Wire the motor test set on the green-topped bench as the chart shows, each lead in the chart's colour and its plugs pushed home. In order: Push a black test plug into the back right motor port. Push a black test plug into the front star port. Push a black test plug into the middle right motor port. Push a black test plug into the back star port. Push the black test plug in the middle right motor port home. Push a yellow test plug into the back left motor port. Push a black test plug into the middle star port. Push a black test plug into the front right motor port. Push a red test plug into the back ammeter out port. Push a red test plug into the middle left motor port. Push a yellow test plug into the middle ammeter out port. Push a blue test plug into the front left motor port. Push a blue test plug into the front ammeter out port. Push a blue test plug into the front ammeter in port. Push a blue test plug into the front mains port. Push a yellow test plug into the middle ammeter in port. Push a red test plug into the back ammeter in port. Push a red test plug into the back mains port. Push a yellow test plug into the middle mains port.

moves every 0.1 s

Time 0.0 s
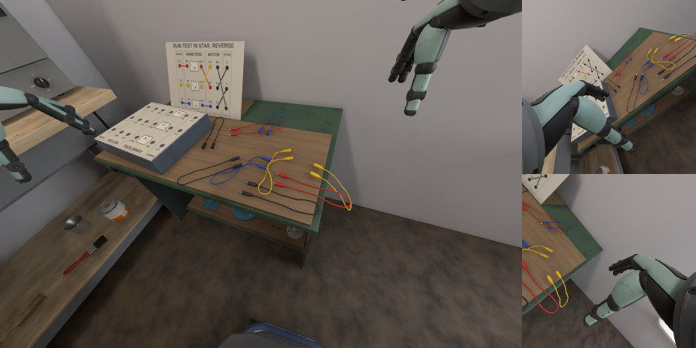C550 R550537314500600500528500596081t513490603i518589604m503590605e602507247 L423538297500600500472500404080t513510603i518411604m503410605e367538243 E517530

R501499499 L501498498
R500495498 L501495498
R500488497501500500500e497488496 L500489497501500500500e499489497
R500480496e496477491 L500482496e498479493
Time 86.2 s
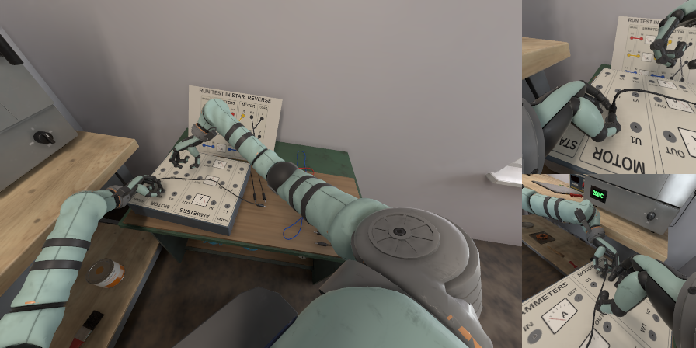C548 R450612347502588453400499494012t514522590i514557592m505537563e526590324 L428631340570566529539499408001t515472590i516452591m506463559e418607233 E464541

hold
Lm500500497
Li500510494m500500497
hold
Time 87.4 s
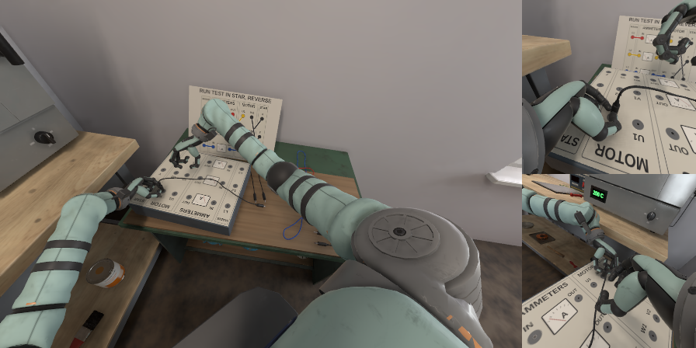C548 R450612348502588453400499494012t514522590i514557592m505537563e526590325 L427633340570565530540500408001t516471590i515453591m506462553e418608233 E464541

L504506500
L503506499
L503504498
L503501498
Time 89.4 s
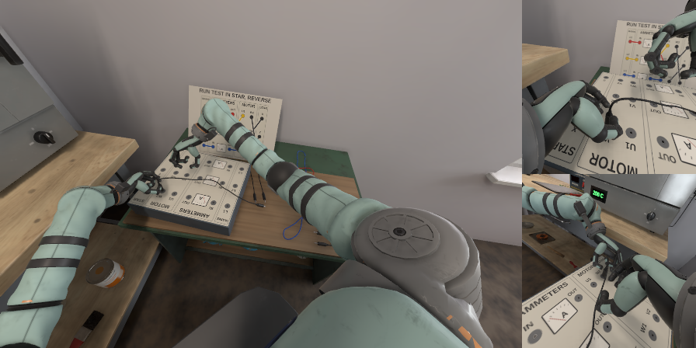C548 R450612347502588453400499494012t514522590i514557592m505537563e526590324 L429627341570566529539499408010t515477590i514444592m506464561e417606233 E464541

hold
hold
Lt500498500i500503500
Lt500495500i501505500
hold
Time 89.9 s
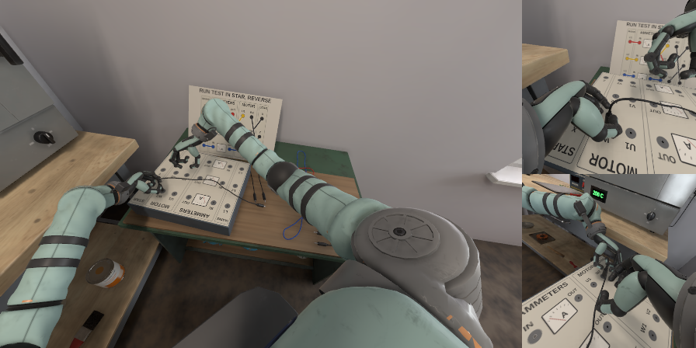C548 R450612347502588453400499494012t514522590i514557592m505537563e526590324 L429627341570566529539499408005t515474591i515448592m506463562e417606233 E464541

Li501505500
Li500505500
L501498499t500499500i500505500
Lt500498500i500505500
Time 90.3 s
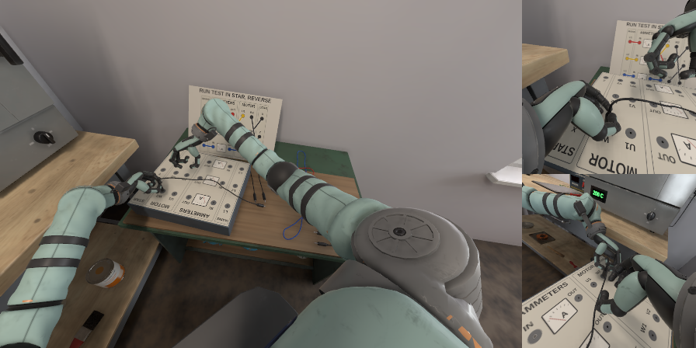C548 R450612347502588453400499494012t514522590i514557592m505537563e526590324 L429627341570566529539499408001t515472591i515454592m506463562e417606233 E464541

Lt500497500i501505500
Lt500496500
Lt500499499i500502499
Lt501494497i501506496m500500499
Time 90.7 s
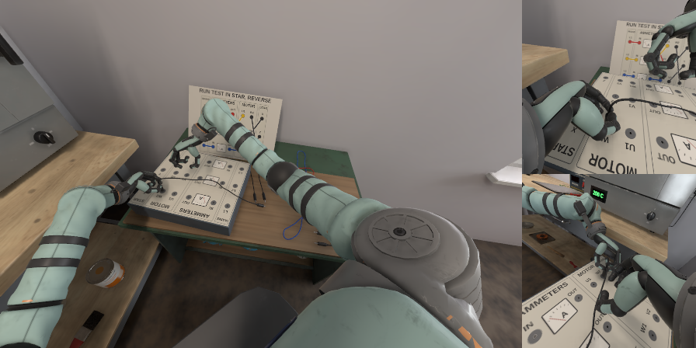C548 R450612347502588453400499494012t514522590i514557592m505537563e526590324 L429627341570566529539499408000t515470591i516456593m506463562e417606233 E464541

Lt501491495i502509494m500500497
Lt501490495i502509494
Lm500500497
Lt501495498i501505498m500500497
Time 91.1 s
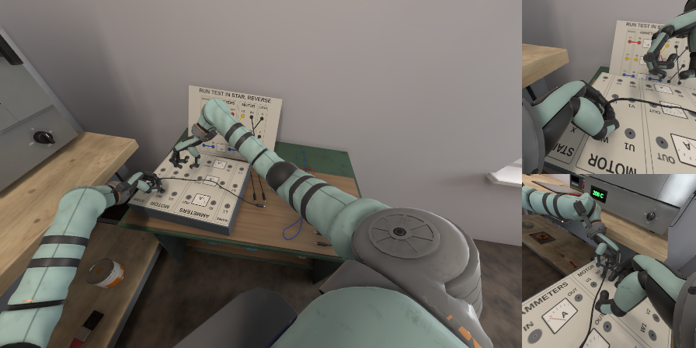C548 R450612347502588453400499494012t514522590i514557592m505537563e526590324 L429627341570566529539499408000t515467589i516459590m506463558e417606233 E464541

L500499498t500496499i500503499
Lm500500497
Li501504498
L500499499m500500498
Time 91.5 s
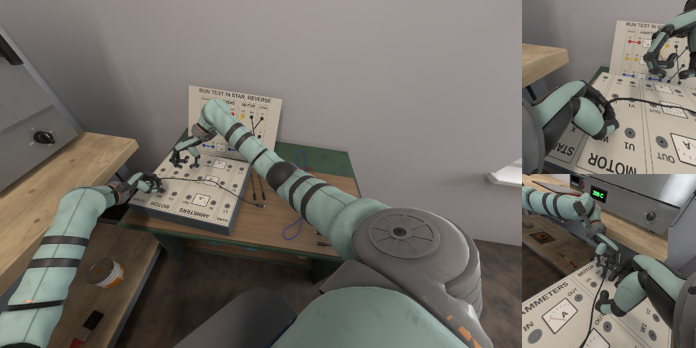C548 R450612347502588453400499494012t514522590i514557592m505537563e526590325 L429627341570566529539499408000t515467590i517459591m506463555e417607233 E464541

Lt501495498m500500498
L500499499m500499498
L499500499
L499501499
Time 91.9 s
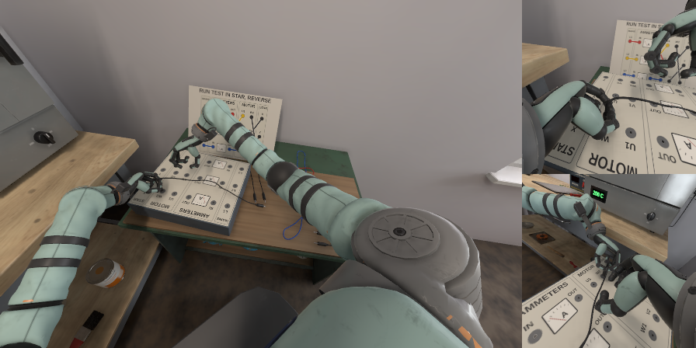C548 R450612348502588453400499494012t514522590i514557592m505537563e526590325 L429627341570566529539499408000t515467590i518460591m506462553e417607233 E464541

L499503499
L499505500t501494497i500505496
L500506500t500492497i500506496
L501506499t500491496i501507495
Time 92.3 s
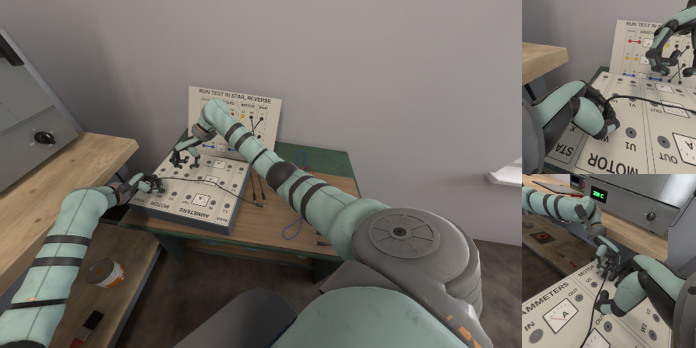C548 R450612348502588453400499494012t514522590i514557592m505537563e525590325 L429628342570566529539500408000t516467590i516459590m506462553e417607235 E464541

L501507497i502508495
L499504497t501490495i502509494
L497501496
L497501496
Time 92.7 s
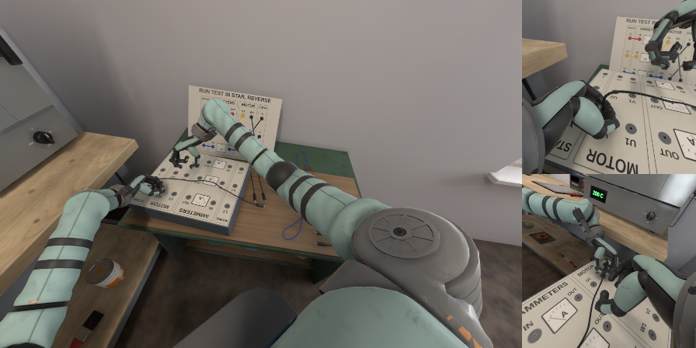C548 R450612347502588453400499494012t514522590i514557592m505537563e525590324 L429630341570566529539499408000t516467590i516459591m506462553e418607233 E464541

L496501498
L496501500
L497498499
L498496498
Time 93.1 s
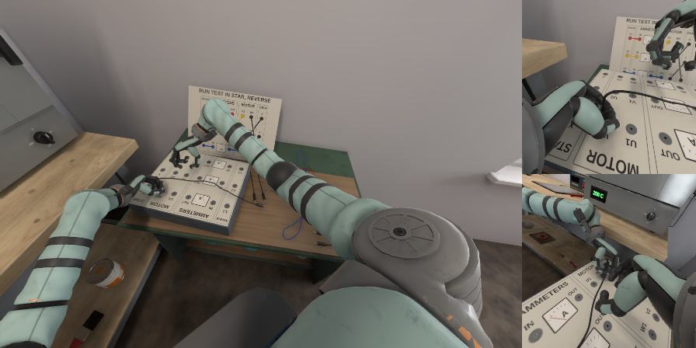C548 R450612348502588453400499494012t514522590i514557592m505537563e525590325 L429630341569566529539499408000t516467591i516459591m506462553e417607234 E464541

L498496498t501489494
hold
hold
L497497497
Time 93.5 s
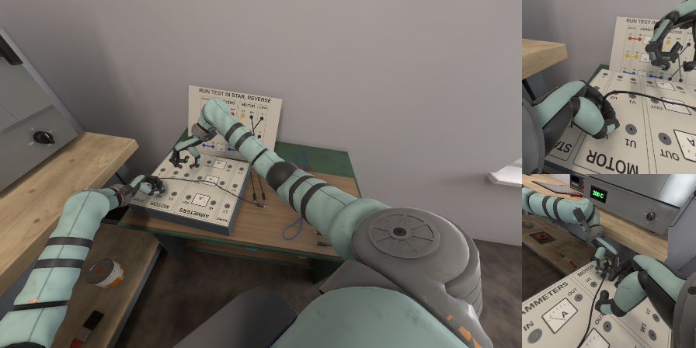C548 R450612347502588453400499494012t514522590i514557592m505537563e526590324 L429630341570566529539499408000t515467591i516459591m506462553e418607233 E464541

L496497497t500494496i501504496m500500502
L495497498t499503499i499494499m500501506
L495497498t499509500i498486500m500501505
L494497497t499510500i498486500m499501507
